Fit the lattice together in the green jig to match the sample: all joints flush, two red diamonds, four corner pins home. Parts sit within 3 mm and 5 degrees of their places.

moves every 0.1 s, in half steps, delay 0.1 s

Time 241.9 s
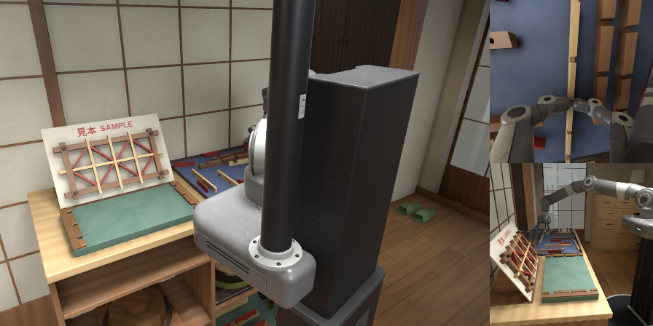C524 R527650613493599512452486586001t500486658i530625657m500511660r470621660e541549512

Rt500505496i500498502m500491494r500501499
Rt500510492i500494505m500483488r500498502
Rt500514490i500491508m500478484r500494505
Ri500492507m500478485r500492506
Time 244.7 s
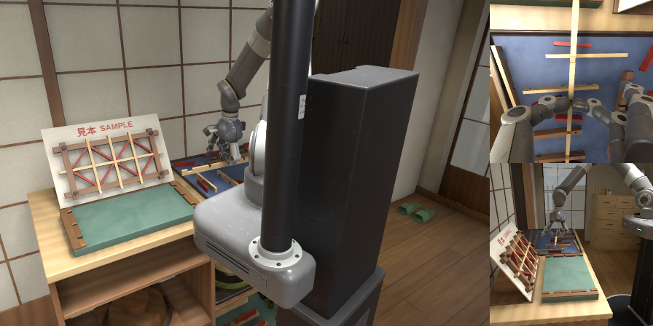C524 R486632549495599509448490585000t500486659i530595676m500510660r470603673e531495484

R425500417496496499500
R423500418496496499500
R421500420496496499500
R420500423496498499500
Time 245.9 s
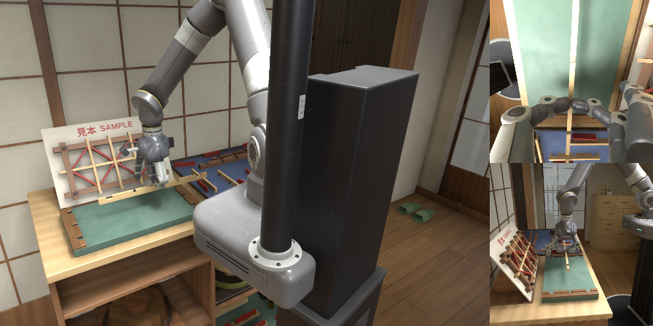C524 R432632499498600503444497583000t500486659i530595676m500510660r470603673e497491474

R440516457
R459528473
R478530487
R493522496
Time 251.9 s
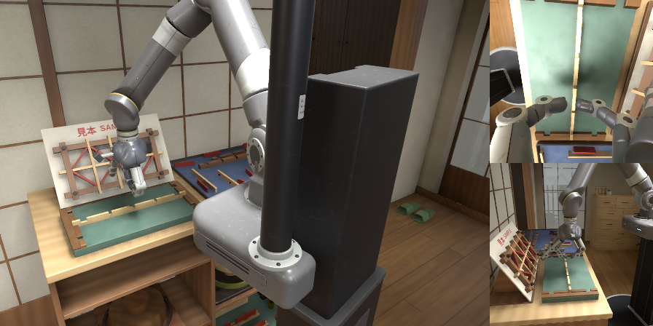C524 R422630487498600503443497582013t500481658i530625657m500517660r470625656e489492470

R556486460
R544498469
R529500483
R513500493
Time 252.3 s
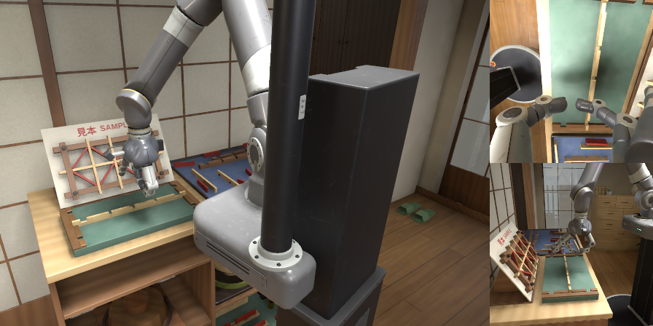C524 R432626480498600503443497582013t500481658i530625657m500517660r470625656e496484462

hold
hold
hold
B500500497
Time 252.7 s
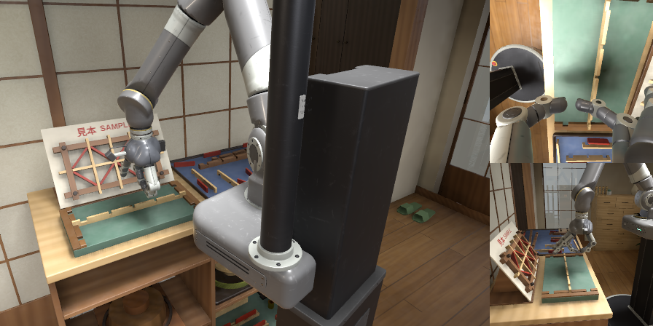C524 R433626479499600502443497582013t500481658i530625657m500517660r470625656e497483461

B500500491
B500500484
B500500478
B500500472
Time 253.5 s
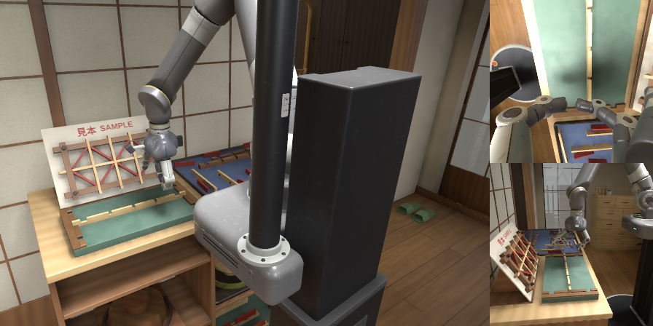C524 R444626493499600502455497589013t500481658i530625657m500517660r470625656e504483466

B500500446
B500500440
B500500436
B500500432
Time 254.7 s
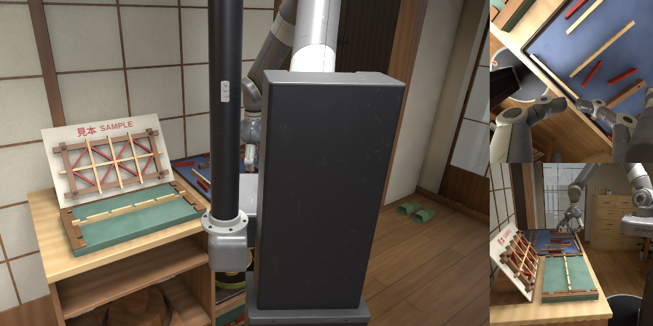C524 R515627531501600502519498598013t500481658i530625657m500517660r470625656e545483473

B500500417
B500500417
B500500418
B500500419
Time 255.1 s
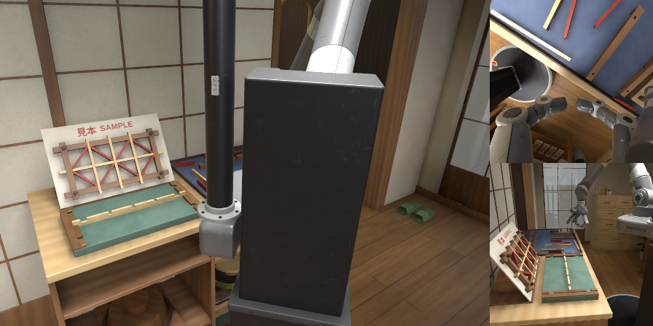C524 R548627532501600502543498590013t500481658i530625657m500517660r470625656e562483468

B500500422
B500500424
B500500427
B500500430
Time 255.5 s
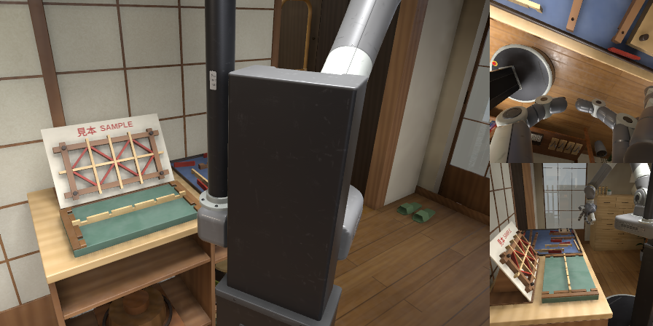C524 R577627525502600502563498577013t500481658i530625657m500517660r470625656e575483460

R498500500 B500500434
B500500438
B500500443
B500500447
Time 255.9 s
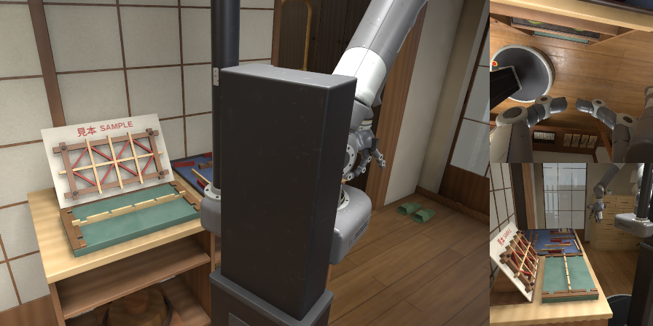C524 R599627514502600501577498563013t500481658i530625657m500517660r470625656e585483450

B500500453
B500500458
B500500463
R498500500 B500500469
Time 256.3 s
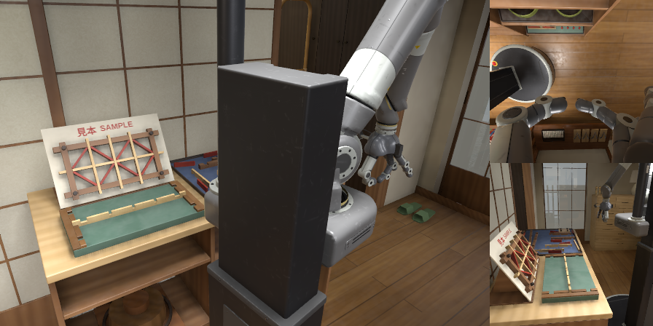C524 R614627504502600501586498552013t500481658i530625657m500517660r470625656e591483442

B500500476
B500500482
B500500487
B500500493
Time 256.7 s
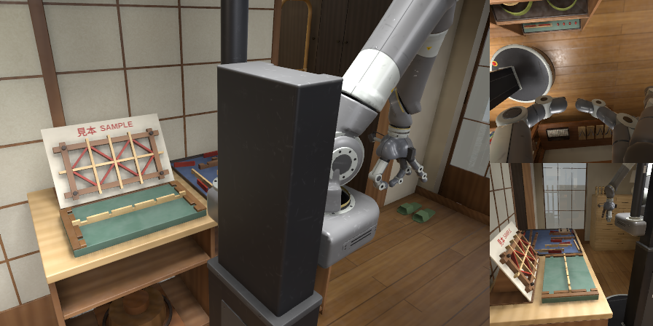C524 R620627499502600501589498546013t500481658i530625657m500517660r470625656e594483438

B504500498
B516500501
B530500501
B543500501
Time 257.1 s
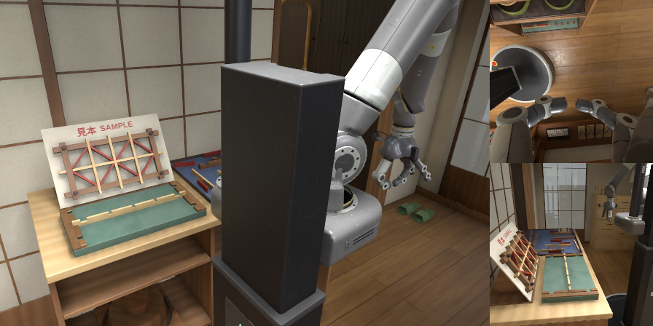C524 R624626501503600501589497545013t500481658i530625657m500517660r470625656e596483439

B551500500
B556500500
B556500500
B551500501
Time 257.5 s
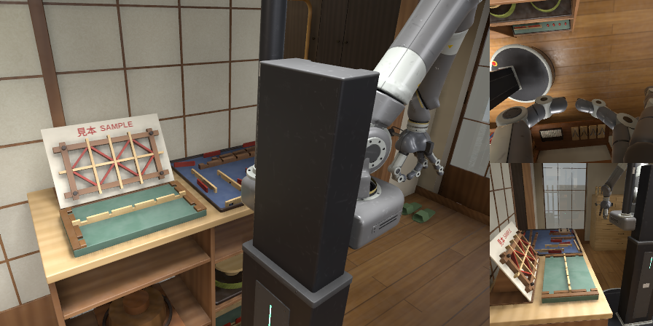C524 R642627515503600501589497545013t500481658i530625657m500517660r470625656e613483452

R498498500 B542500501
B529500500
R498498499500500500500 B515500500
B504500503
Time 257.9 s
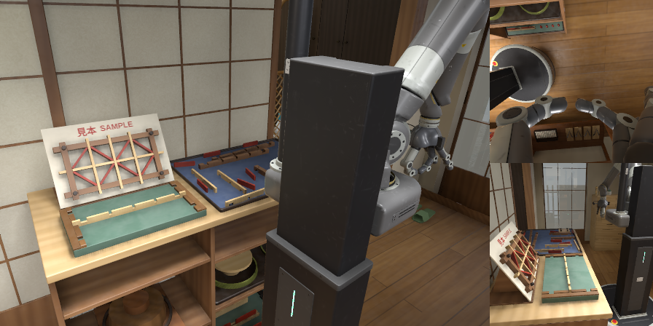C524 R655627526502600500589498545013t500481658i530625657m500517660r470625656e627483464

B500500508
B501500516
B503500525
B504500533
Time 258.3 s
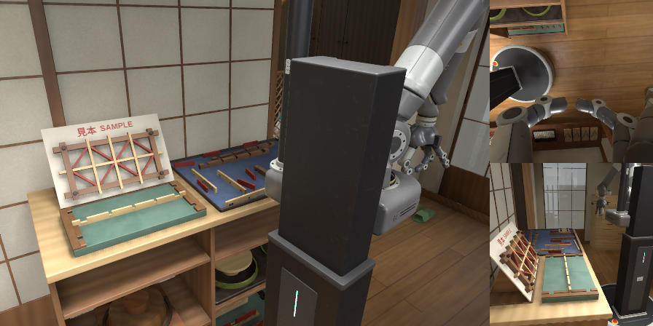C524 R652626529502600501588498548013t500481658i530625657m500517660r470625656e628483466

R498500500 B505500540
B506500546
B506500552
B507500559
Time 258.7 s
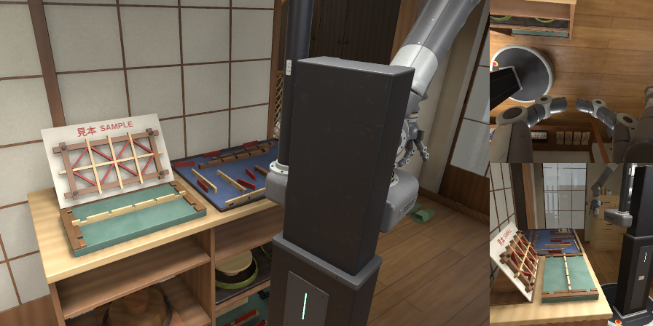C524 R641627541502600501581498559013t500481658i530625657m500517660r470625656e625483475

R498500500 B508501564
B509501569
B509501572
B509501575
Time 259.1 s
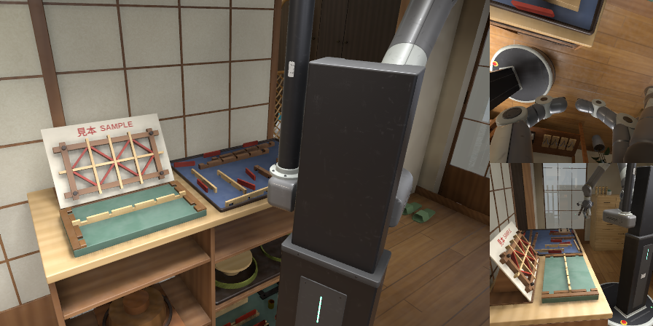C524 R620627556502600501567498574013t500481658i530625657m500517660r470625656e619484487

B509501578
R498498500 B510501580
B511501581
R500500500 B510501581
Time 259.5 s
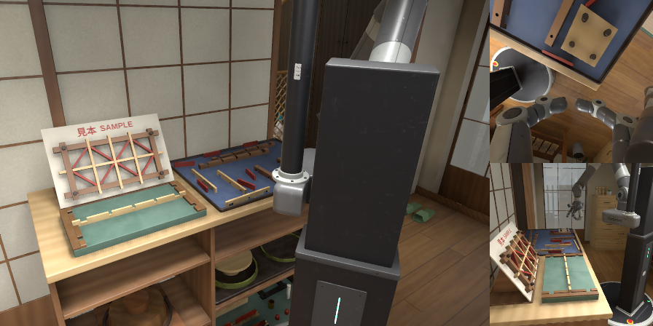C524 R592626567501600502547498588013t500481658i530625657m500517660r470625656e608483501

B510501581
B510501580
B510501577
B509501574
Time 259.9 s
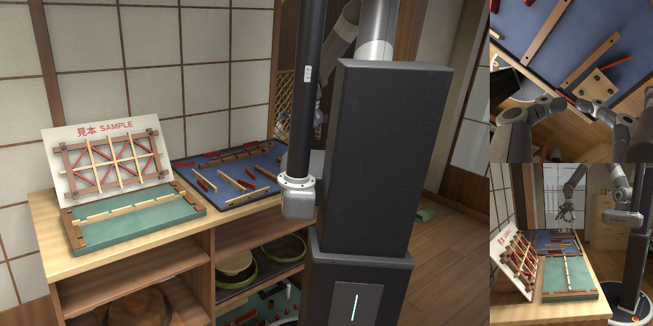C524 R562627572501600502524498597013t500481658i530625657m500517660r470625656e593483512

B508501572
B508501567
B508501562
B507501557
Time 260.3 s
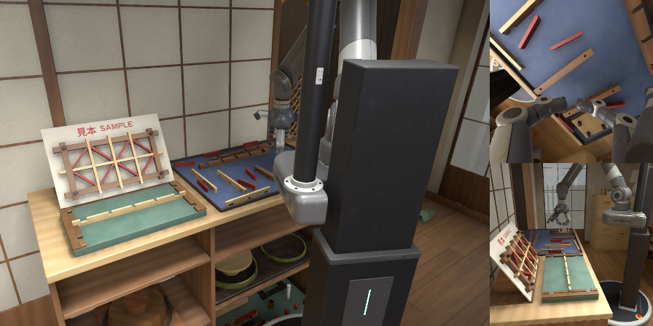C524 R535627570501600502502498600013t500481658i530625657m500517660r470625656e578483518

B506501551
B505501544
R502500501 B505501537
B504501530
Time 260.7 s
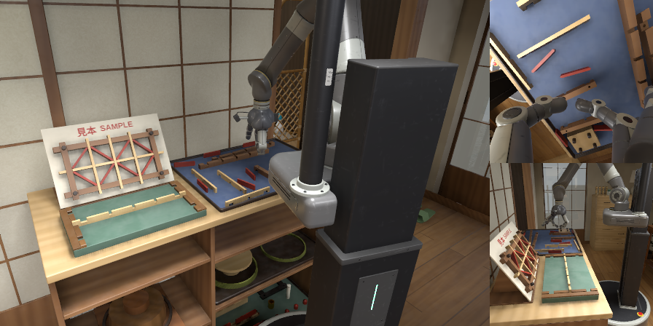C524 R519627566500600502489498599013t500481658i530625657m500517660r470625656e567483520

B503501523
B501500515
R502500500 B500500508
hold
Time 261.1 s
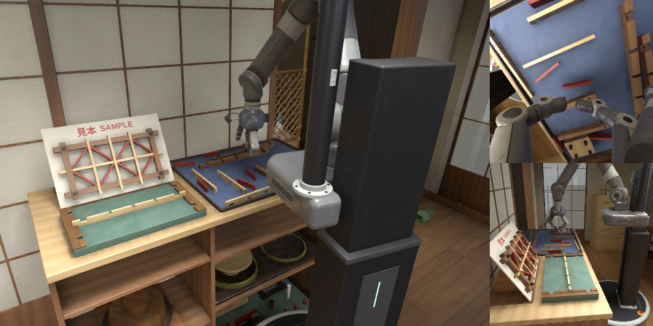C524 R510627563500600502481498598013t500481658i530625657m500517660r470625656e562483521

hold
R496500511500498500500t500498500m500502500
R491500523502494501500t500496500m500504500
R484500545504488501500
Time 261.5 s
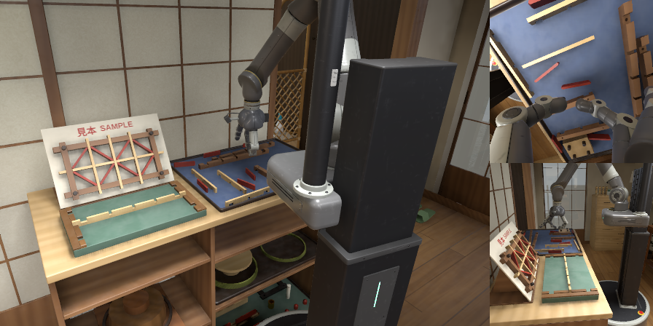C524 R510627564500600503480497598014t500480658i530625657m500518660r470625656e562484521

R476502563506482501500
R467504586509476504500
R464510597512472505500
R463528603512472505500
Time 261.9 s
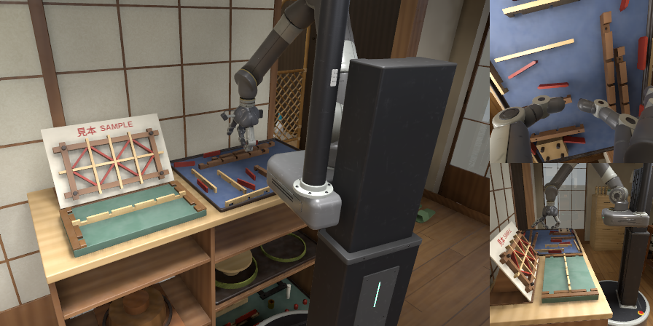C524 R504627580497600508465492593020t500477658i530625657m500521660r470625656e561489528

R463544603512472505500e493564567
R466556590512474505500e493568565
R473558574510480506500
R481546550507486504500
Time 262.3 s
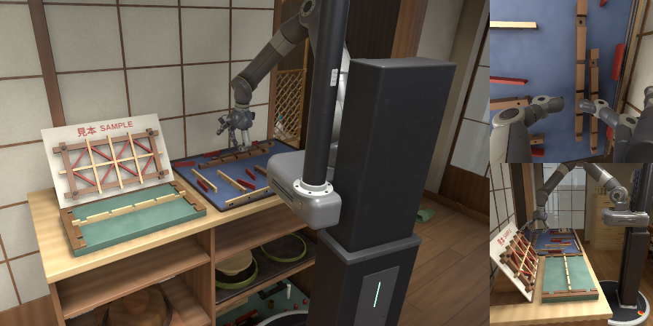C524 R496638601492599513447485584020t500477658i530625657m500521660r470625656e559502542

R489528529505492503500
R495512514
hold
R500498502502500501500
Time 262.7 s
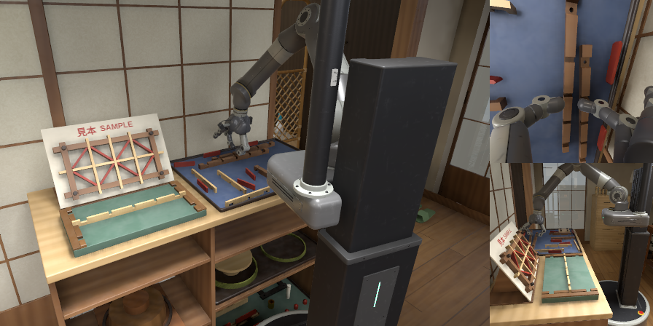C524 R494643607490598515443482580020t500477658i530625657m500521660r470625656e558510548

R500498500
hold
hold
hold
R502512501
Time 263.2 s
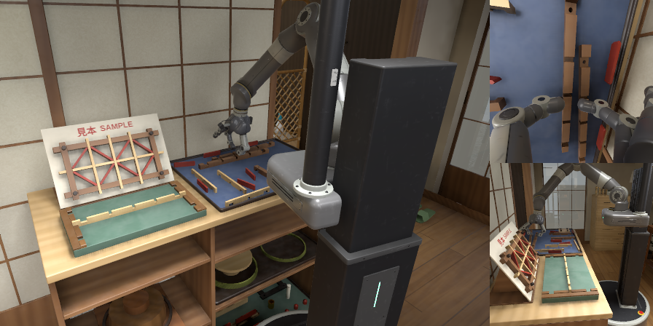C524 R494643607489598516443481580020t500477658i530625657m500521660r470625656e558510548

R505526503
R502530501
R500526500
R500520498
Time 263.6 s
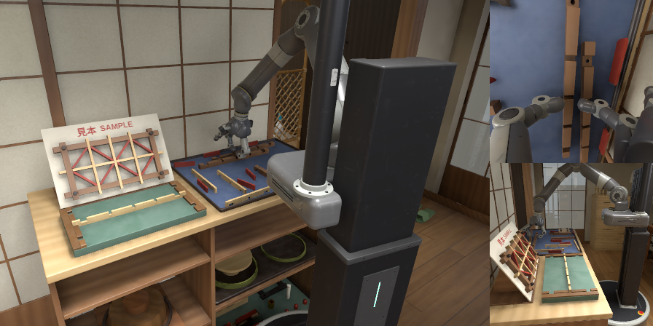C524 R495647608489598515443481580020t500477658i530625657m500521660r470625656e557512550

R500512500
hold
hold
R500500500
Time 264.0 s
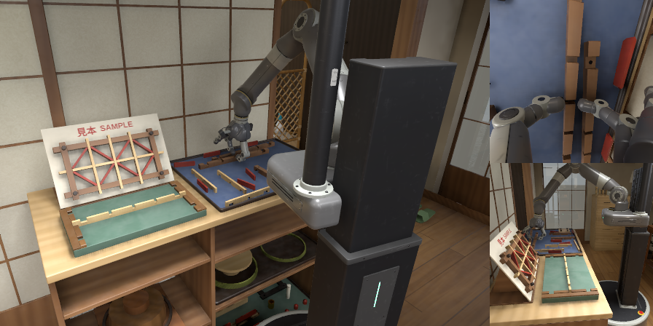C524 R495650608489598515443481580020t500477658i530625657m500521660r470625656e556514551

hold
Rt500506500m500496500
Rm500495500
Rt500506500
Rt500504500m500495500
Rt500499500m500499500
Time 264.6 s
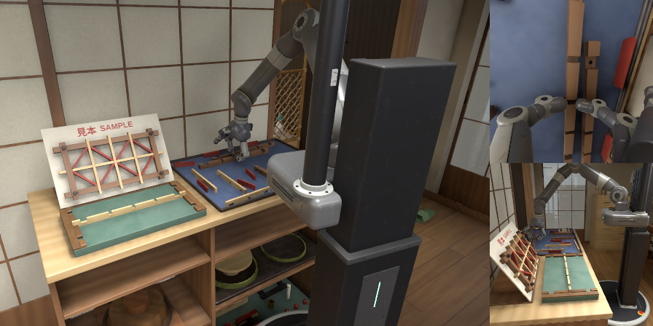C524 R495650608489598516443481580011t500482658i530625657m500517660r470625656e556514551

Rt500503497i500497503m500492495r500497503
Rt500508494i500494505m500483490r500493506
Rt500513492i500493506m500478486r500493506
Ri500492506r500492506
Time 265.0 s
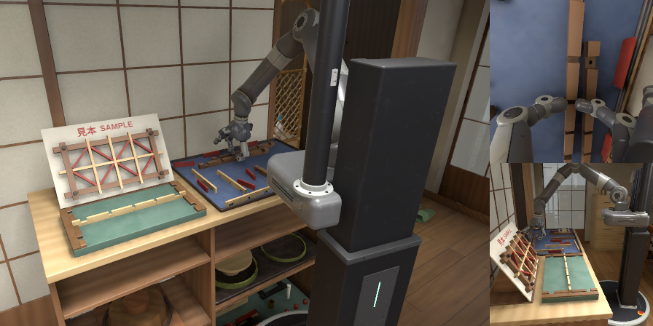C524 R495650608489598516443481580011t500482658i530622659m500516660r470623659e556514551

Rt500515491i500492506m500477486r500492506
Ri500492506r500492506
Ri500492505r500492505
Ri500492505r500492505
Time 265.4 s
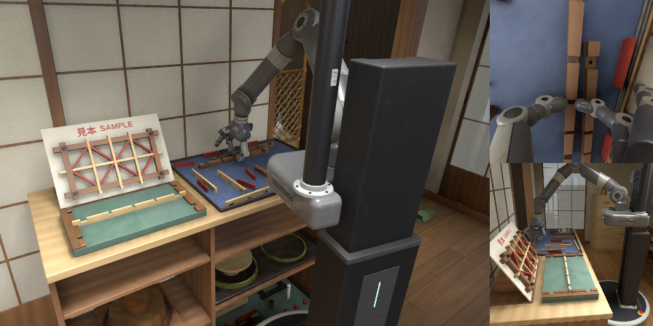C524 R495650608489598516443481580011t500482658i530612666m500516660r470613666e556514551

R500500500i500492505r500492505
R500488500i500492505m500478487r500492505
R500470500i500492504r500492504
R499444494
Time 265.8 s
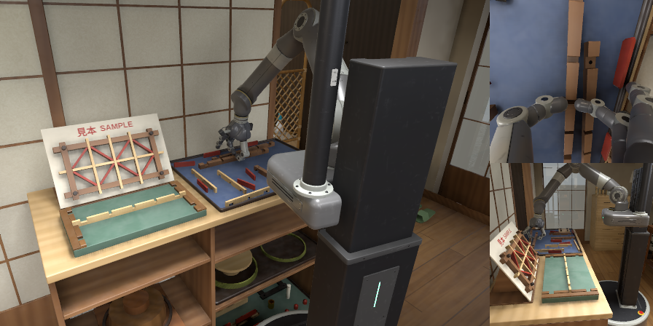C524 R495649608489598515443481580010t500482658i530603673m500515659r470603673e556513550

R496428482i500496502r500496502
R489432462i500497501r500496501
R485450438
R476474409e490456457
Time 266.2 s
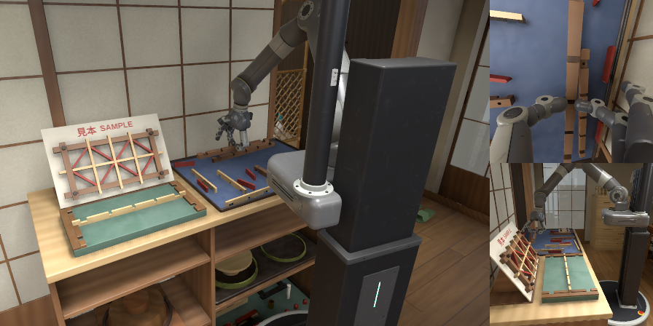C524 R494636603489598516443480580010t500482658i530596676m500515660r470596676e558504544

R470490390498500499500
R467498380
R465500379
R465500381498500499500
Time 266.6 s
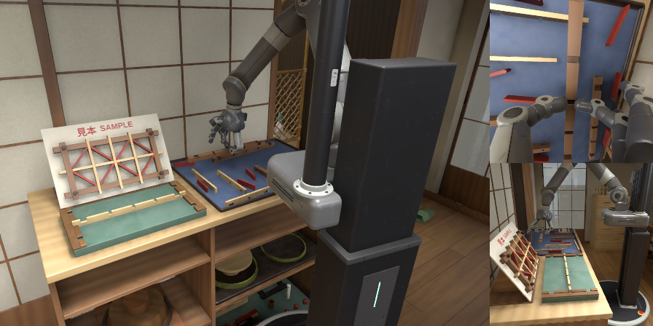C524 R487632581489598516444481580010t500482658i530595676m500515660r470594676e553494533

R464500383
R463500388498500499500
R461500388497500497500e464486463
R457500391495500497500
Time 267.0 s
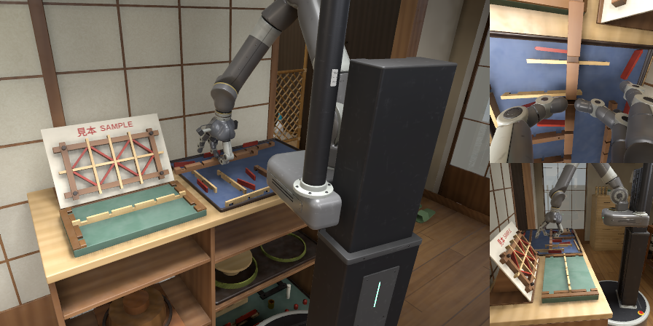C524 R479632555490598515444482581010t500482658i530595676m500515660r470594676e544488521

R456500395
R453500398
R451500399496500499500m500479488
R450500403
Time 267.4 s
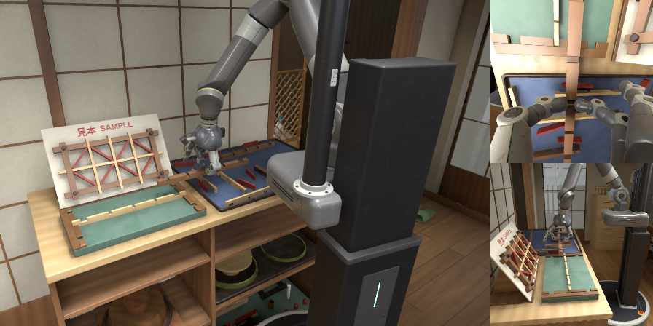C524 R469632531491599513444484581010t500482658i530595676m500515660r470594676e535486513

R447500408498498499500
R445500408498498499500
R442500411498500499500
R443500415498500499500
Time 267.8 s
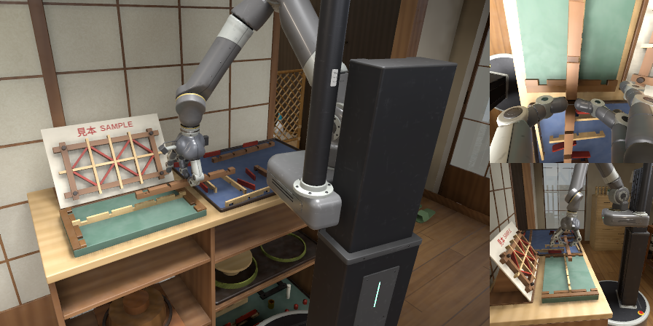C524 R457632510492599511443486581010t500482658i530595676m500515660r470594676e525488507

R441498417e455522482
R439498418498500500500
R438500422
R439500424498498500500
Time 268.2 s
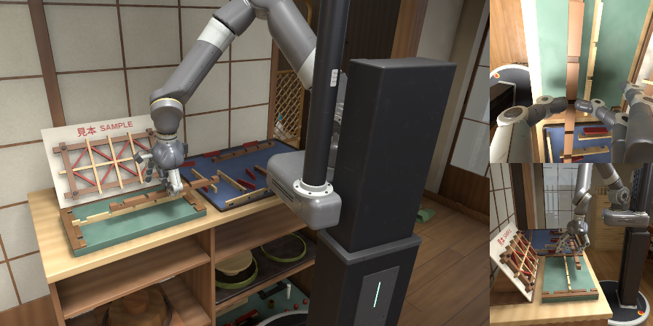C524 R444632492494599510444488582010t500482658i530595676m500515660r470594676e514492502

R442502430
R454512445
R466524461
R480528478
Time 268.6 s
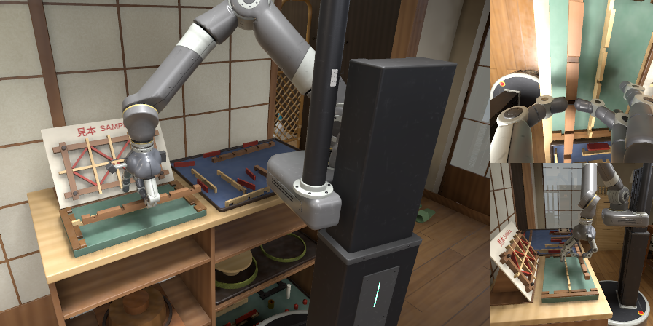C524 R431634476494599509443489581010t500482658i530595676m500515660r470594676e504499496

R494524491
R500512498
hold
hold
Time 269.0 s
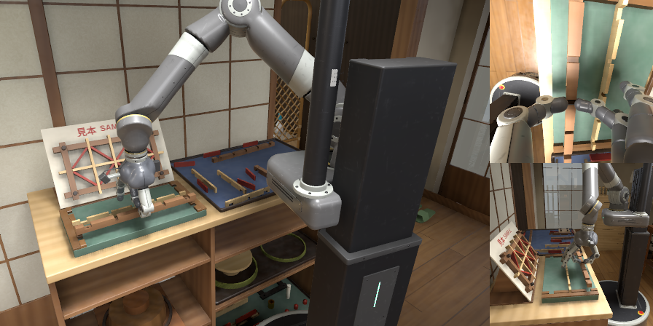C524 R428639473494599509443489581010t500482658i530595676m500516660r470594676e500502495

Ri500508497r500506498
Ri500513493r500513493
Ri500513493r500513493
Ri500513492r500513492
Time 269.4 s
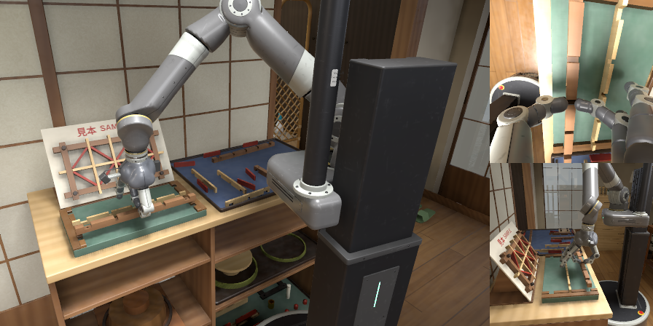C524 R428639473493599509443489581010t500482658i530604672m500516660r470602672e500502495

Ri500513491r500513492
Ri500512491r500512491
Ri500512490r500510492
Rr500508494
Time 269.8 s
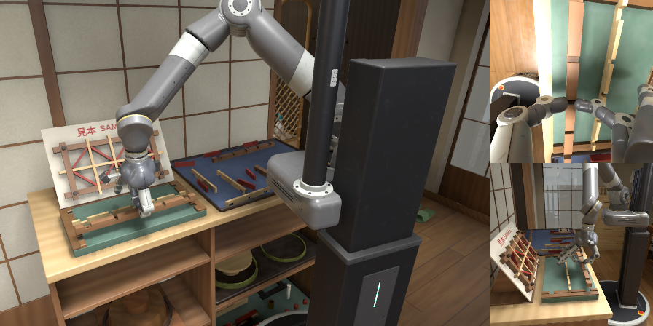C524 R428639473493599509443489581010t500482658i530619661m500516660r470618662e500502495

hold
hold
R500502500500502500500
R502506501498502500500
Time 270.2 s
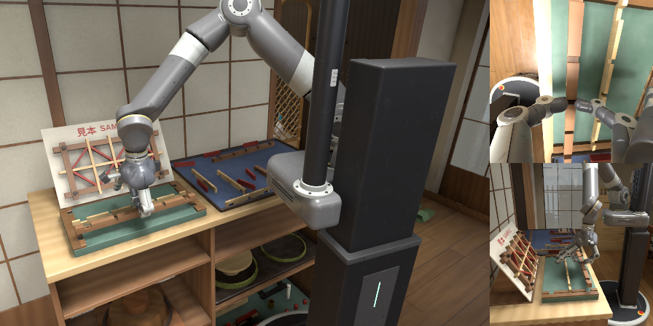C524 R428639473493599509443489581010t500482658i530625656m500516660r470624657e500502495

R502510501499500502500
R500512500
R500510500
R500510500
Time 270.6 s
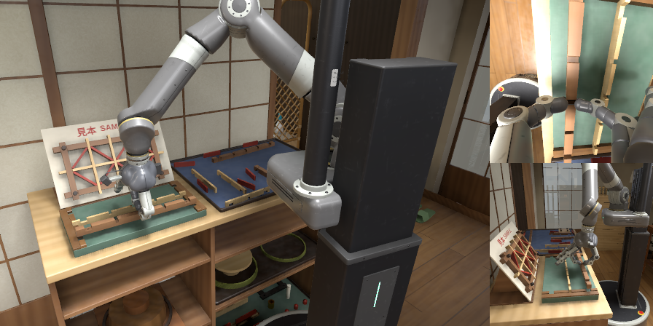C524 R429641473493599509443489582010t500482658i530626656m500516660r470624657e499503495

R502510500
R500508500
R500508500
R500508500
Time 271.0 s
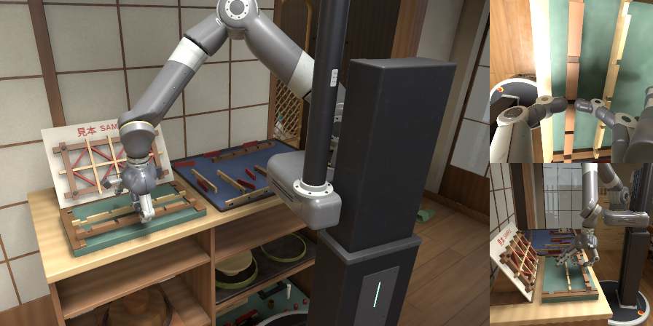C524 R429643474492599509443489582010t500482658i530626656m500516660r470624657e498504495

R502506501
R505502503
hold
R502500501
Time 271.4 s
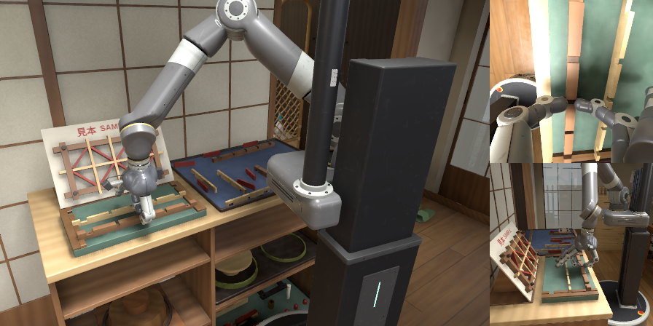C524 R429644474492599509443489582010t500482658i530626656m500516660r470624657e498505495

R500502500
R500504500501500498500
R500504500
R500504500501500498500
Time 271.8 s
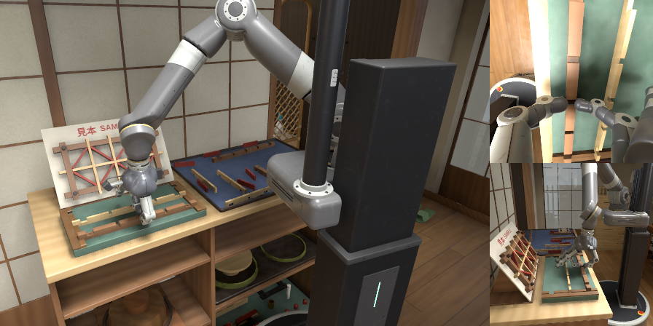C524 R429645474493599509443489582010t500482658i530626656m500516660r470624657e497505495

R500502500
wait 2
Rt500508495m500489494r500501499
Rt500499500m500499500r500501500
Rt500498500m500501500
Rt500497500m500503500r500499501
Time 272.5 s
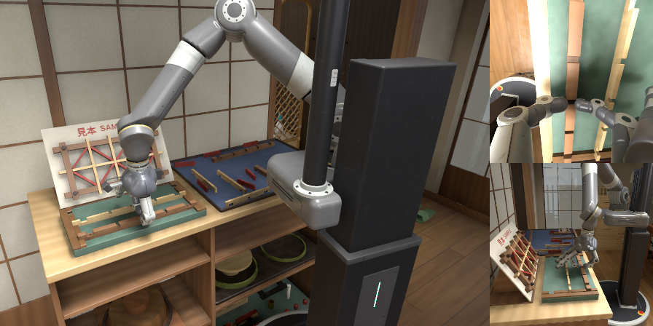C524 R429645474494599510443489582011t500482658i530626656m500516660r470625656e497506494

Rt500496500m500505500
Rt500495500m500505500
Rt500497500i500499501m500503500
Rr500501499
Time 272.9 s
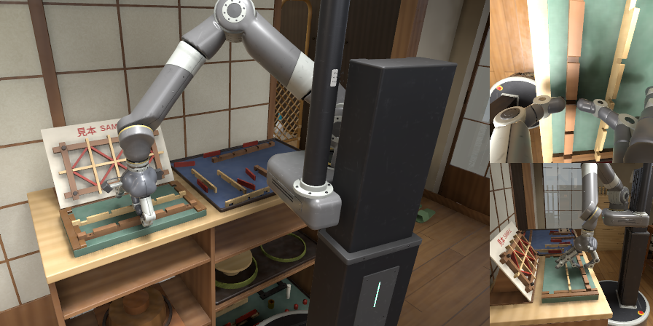C524 R429646474494599510443489582020t500477658i530626656m500520660r470624658e496506494

hold
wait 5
R500482500
R502468501e516484508
R511462512
